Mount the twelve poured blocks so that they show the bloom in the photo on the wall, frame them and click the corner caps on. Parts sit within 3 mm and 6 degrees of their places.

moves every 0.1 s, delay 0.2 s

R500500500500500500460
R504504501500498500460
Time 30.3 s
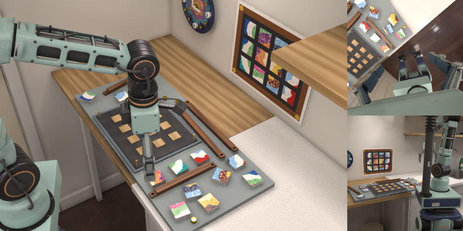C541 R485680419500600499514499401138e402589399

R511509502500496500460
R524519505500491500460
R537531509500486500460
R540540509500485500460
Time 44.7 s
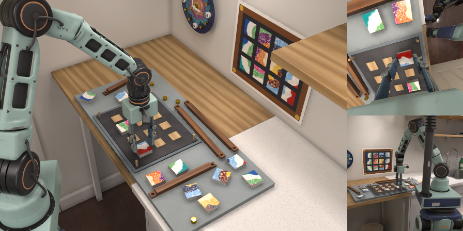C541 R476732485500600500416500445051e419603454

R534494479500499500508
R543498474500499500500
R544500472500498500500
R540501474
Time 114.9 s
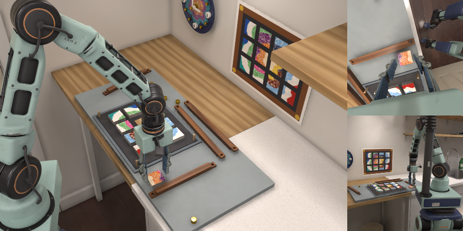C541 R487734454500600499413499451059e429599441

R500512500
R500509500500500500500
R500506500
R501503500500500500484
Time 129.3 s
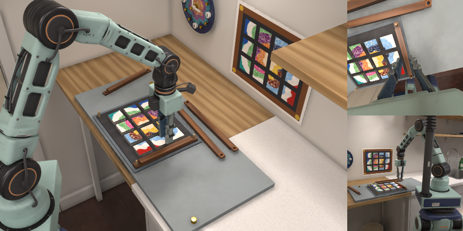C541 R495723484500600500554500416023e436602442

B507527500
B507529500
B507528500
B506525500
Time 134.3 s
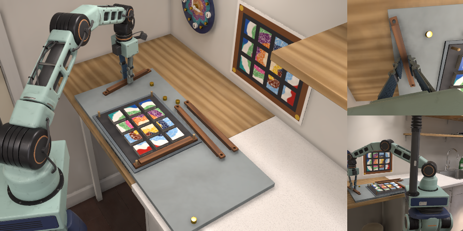C541 R455738585499600500570500429019e428641507

R501469491
R502471479500503500500
R503479464499505500500
R503489451499507500500
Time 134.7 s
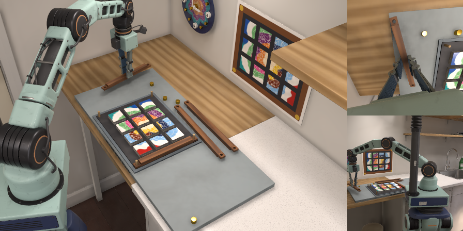C541 R455729584499600500569501428019e427635504

R504496443499508500500
R503499441499508500500
R503501445499508500500
R502504458499506500500
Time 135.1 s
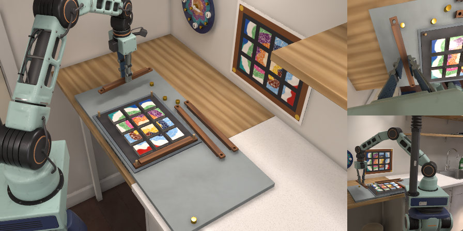C541 R456723564500600500562500422019e425616490

R502508473499504500500
R501511487
R500512496
R500510500
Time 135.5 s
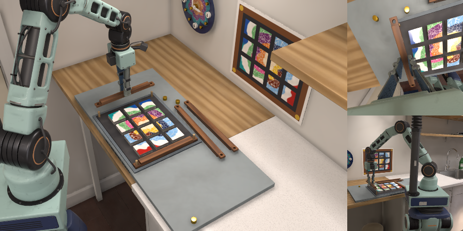C541 R457725545500600501555500416019e423607479

R500506501
hold
hold
hold
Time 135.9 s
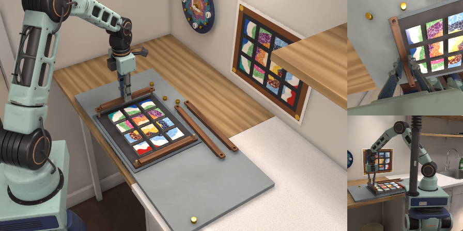C541 R457729544500600500555500416019e424608481

R500501500
R500503500
R500505500
R500506500
R500506500500500501500
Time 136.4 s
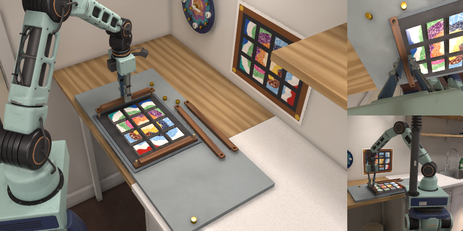C541 R457730544500600500555500416019e424608481

R499505501
R499505501
R499505501
R500506501
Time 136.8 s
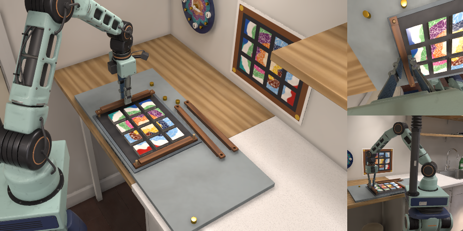C541 R457733545499600500555500416019e425609482

R500506501
R499506501500500500500
R499506501
R499505501
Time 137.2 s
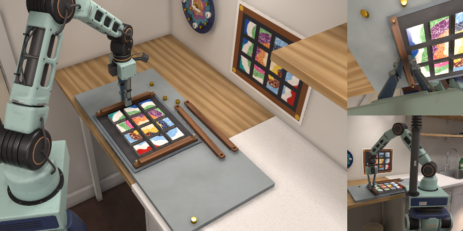C541 R457735545499600500554500416019e425610483

R500503501
hold
hold
R500500501
hold
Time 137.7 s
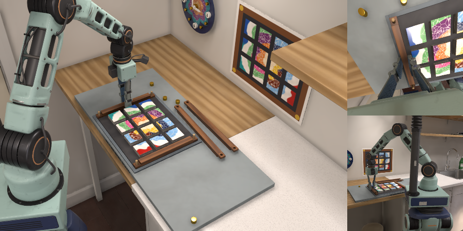C541 R457737545499600500554500416019e426611484

hold
hold
R500500500
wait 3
R500500500500500500510
R500500500500500500504
hold
R500496500
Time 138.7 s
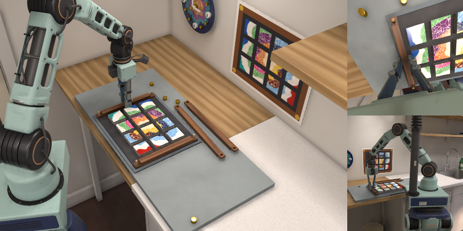C541 R457737545499600500554500416025e426611484

R500490499
R504483497500498500500
R509479495500494500500
R520483490500487500500
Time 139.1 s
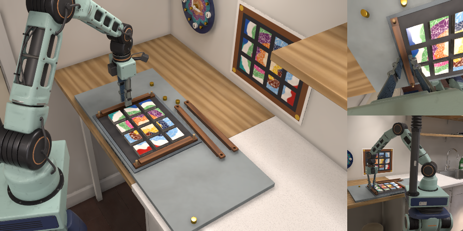C541 R457734544499600500555500416023e425610483

R531492484500480500505
R542498480500473501500
R549499476500469500500
R551500474500467500500
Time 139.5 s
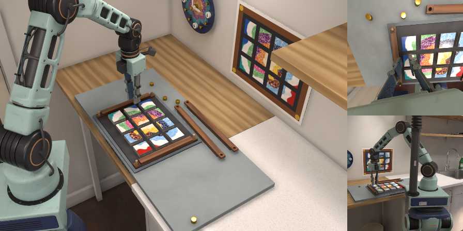C541 R467728539500600500573500432025e429607478

R551500474500466500500
R551501474500466500500
R551501474500466500500
R551500474500467499500
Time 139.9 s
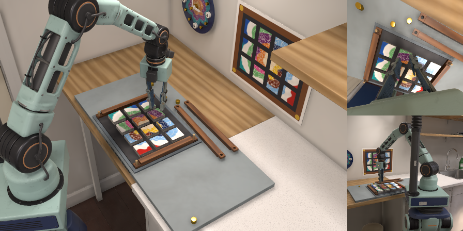C541 R490727528499600500597501475028e442609472

R551500475501467499500
R547500477501469500500
R542501478500472500500
R530503485500479499500
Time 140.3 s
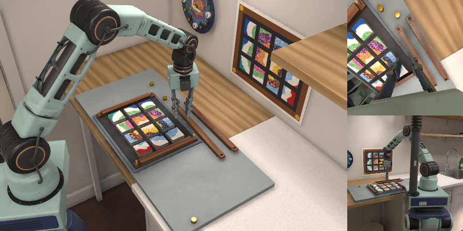C541 R512728516499600500597501524028e455612465

R518506491500487499500
R508509496500494499500
R503510499
R500507500
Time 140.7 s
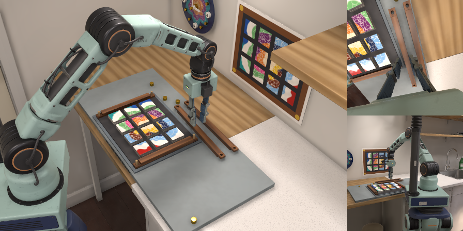C541 R523729510499600500587501550028e464617460

hold
hold
hold
R500509500
R500516500
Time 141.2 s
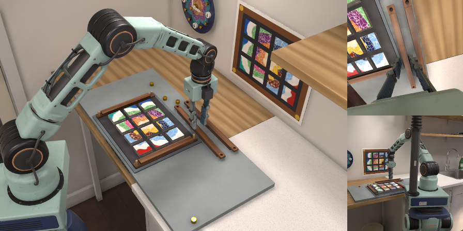C541 R523732510500600500587500550028e465618461

R500515500
R500508500
R500504500
R500503501
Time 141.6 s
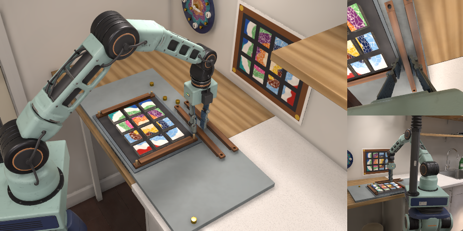C541 R523737510500600500587500550028e466620462

hold
R500500500
R500499499500500500485
hold
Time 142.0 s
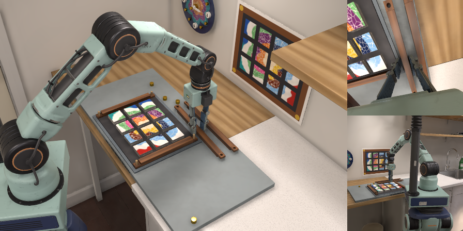C541 R523738510500600500587500550028e467621462

R500500500
hold
hold
hold
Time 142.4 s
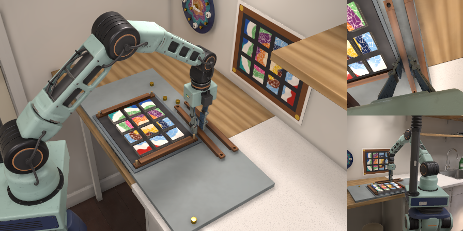C541 R523738510500600500587500550019e467621462

R500499500500500500490
R500495500e496497502
R500488500
R500478501
R498470502
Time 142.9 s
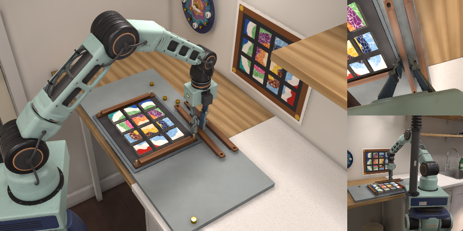C541 R523736510500600500587500550019e466620462

R491472507
R482480514500499500500
R470490524500498500500
R462496530500498500500
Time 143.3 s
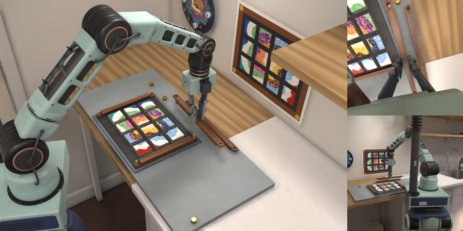C541 R521725512500600500587500550019e462616461

R461499531499498500500
R466501527500498500500
R475507519500498501500
R486512511
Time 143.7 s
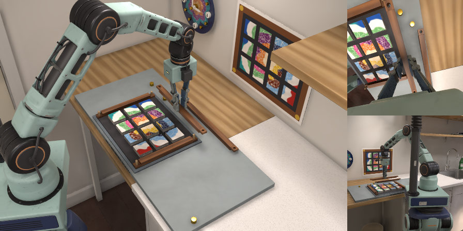C541 R505723525501600499585500553019e455613465

R494514506
R498513502
R500509500
R500505499
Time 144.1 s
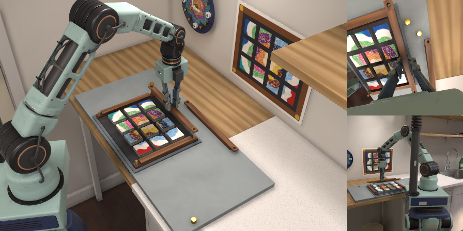C541 R500728529500600499584501554019e454614469

R500502499
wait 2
R500501500
R500503500501499500500
R500505500
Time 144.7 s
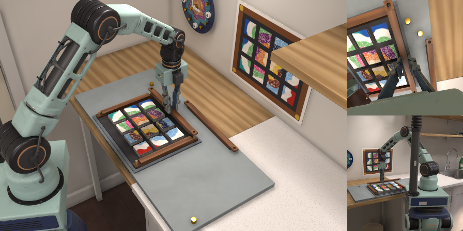C541 R500731529500600500584500554019e454615469

R500505500
R501505500
R501505500
R501504500
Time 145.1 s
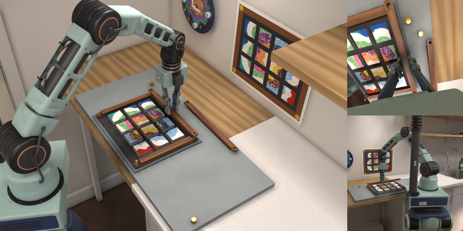C541 R500732529500600501584500555019e455615469

R500505501
R500505501
R501506500
R501505500
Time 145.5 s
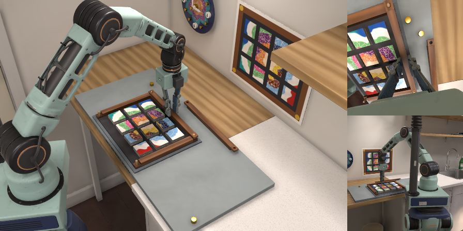C541 R500735529500600500584500554019e456616470

hold
hold
R500500500
hold
hold
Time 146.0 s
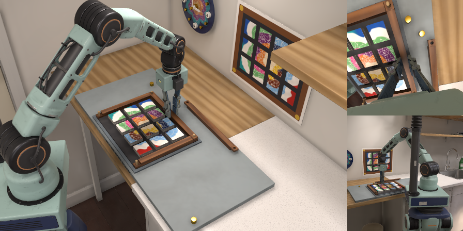C541 R500736529500600500584500554019e456617471

hold
R501501500500500500510
R501501500500500500504
R500500500
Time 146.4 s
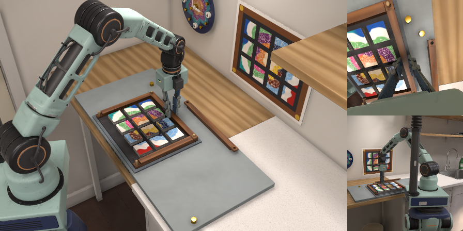C541 R500736529500600500584500554019e456617470

R499495500
R500490500
R504486498
R510485496
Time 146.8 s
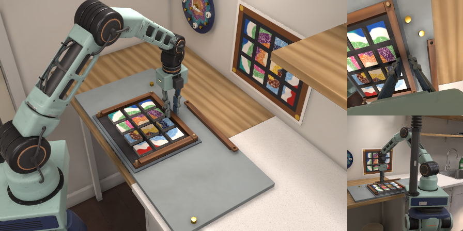C541 R500735529500600500584500554023e456617470

R521490492
R533497489500501500508
R545500485
R550500483
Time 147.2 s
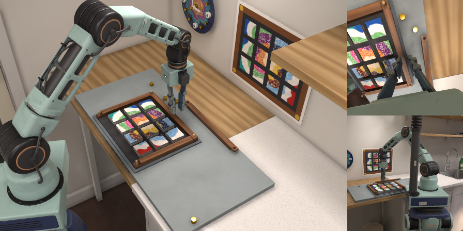C541 R507730526500600500584500554023e457616468

R548500484
R541501486
R529503490
R517505494500501499500
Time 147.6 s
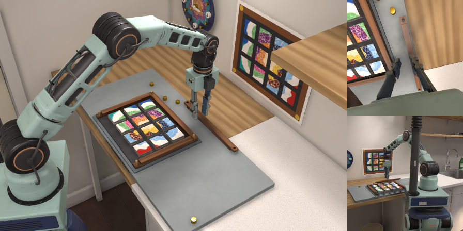C541 R527730519499600500585500553031e466623466

R508507498
R502509499
R500506500
R500502500
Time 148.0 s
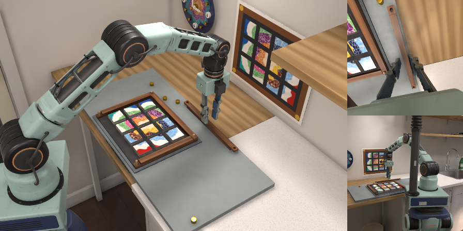C541 R534732517500600500585500553031e471628465

hold
hold
R500506500499500500500
R500511500
R500512501
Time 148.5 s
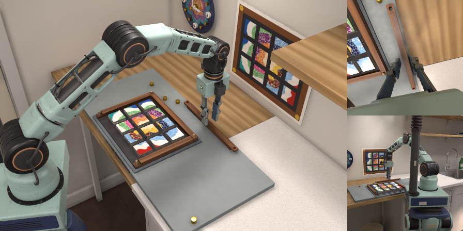C541 R534733517500600500585500553031e471628465

R500509500
R500505500
R500503500500500500482
hold
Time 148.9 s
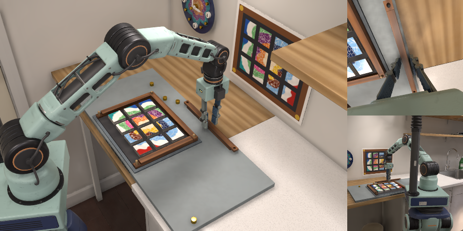C541 R534738517500600500585500553031e472631466

hold
hold
hold
hold
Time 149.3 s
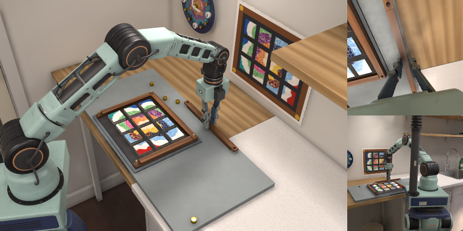C541 R534739517500600499585500553019e473631466

R500499500
R500495500500500500490
R500488500
R498478499
R494471499
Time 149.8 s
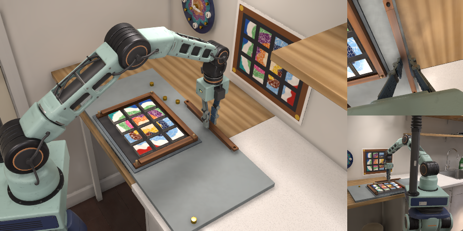C541 R534737517500600499585500553019e472631466

R483473496
R471479494
R458487490
R449495488
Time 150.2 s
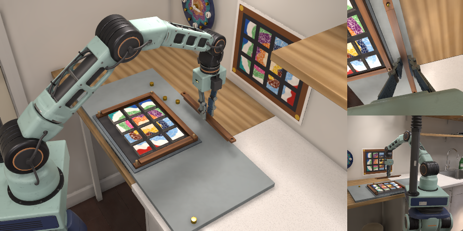C541 R529726516500600500585500553019e468624464

R445499487500499501500
R444499487
R444499487
R443500487
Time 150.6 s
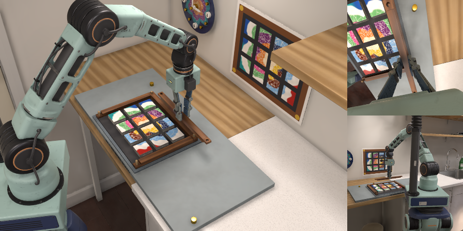C541 R507724511501600500584499554019e455609458

R443500486
R443500486
R443500487
R445500487
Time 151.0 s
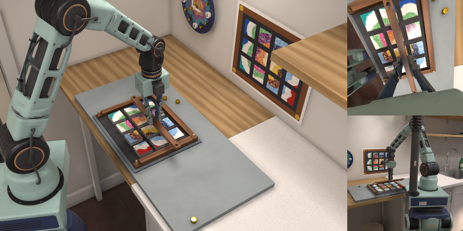C541 R482724505501600500584499554019e441599452

R450500488
R459501490
R472506494500499501500
R484512497
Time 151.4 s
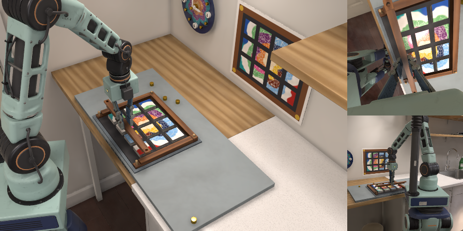C541 R459724500501600500584499554019e427593446

R494514499
R498513499
R500508500
R501504500
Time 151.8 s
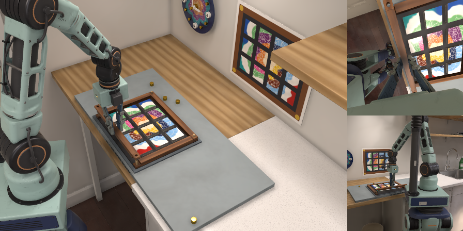C541 R452729499500600500584500555019e426593447

R501502500
hold
hold
hold
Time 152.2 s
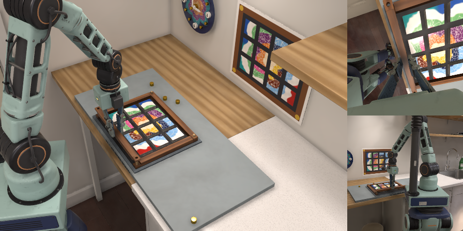C541 R453731499500600500584500555019e427593448

R500501500
R499503500
R499505500
R499505500
R499505500
R499505499
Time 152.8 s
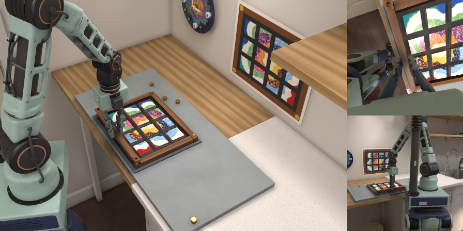C541 R452732499500600500584500554019e428594449

R499505499
R499505499499500500500
R499505499
R499506500
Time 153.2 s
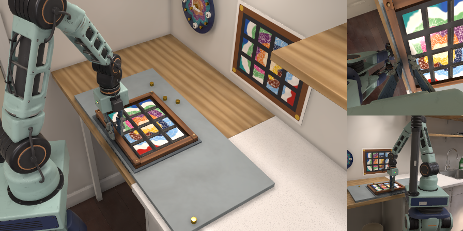C541 R452734499500600500584500554019e429594450

R499505499
hold
hold
R499501499500500500510
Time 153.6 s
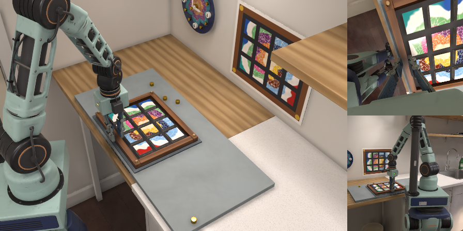C541 R452736499500600500584500554019e430595452

R499501499500500500504
R500500500
R501495501
R501489501
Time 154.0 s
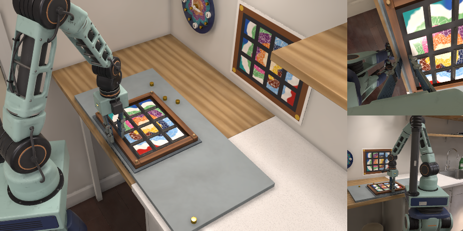C541 R452737499501600500584500554029e430595452

R501482504500502500500
R503479509500505500500
R507484520500511500500
R511491532500517500505e504506517
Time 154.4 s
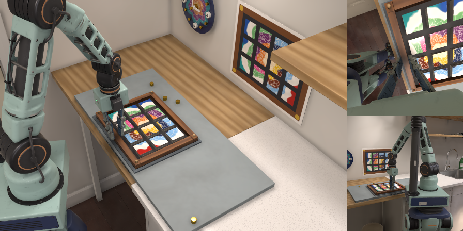C541 R452732500501600500585500553023e428594449

R514497543500523500500
R516499551500527500500
R517500554500530500500
R517501555501530500500
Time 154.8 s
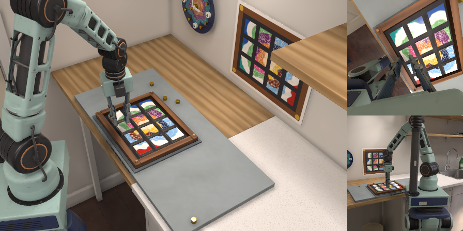C541 R457727512500600500595500531028e429596455

R517501555501530499500
R518500554501530499500
R518500554501530500500
R518500555501530500500
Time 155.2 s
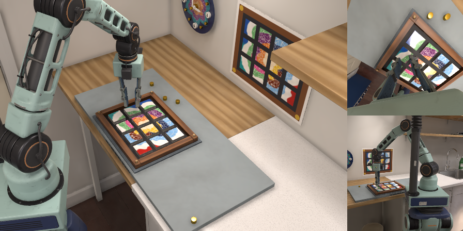C541 R465727536500600499599500486028e435606472

R518501555501530499500
R517500555501530499500
R516500550501528499500
R515501544501524499500
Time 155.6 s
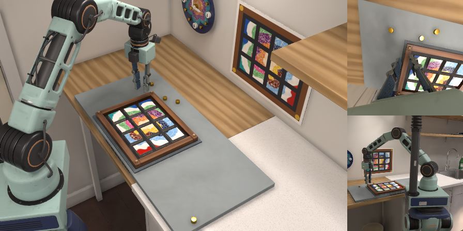C541 R473728559500600499583500444028e438620488

R511506532502517499500
R507512520502510499500
R503512510502505500500
R501511504501502500500
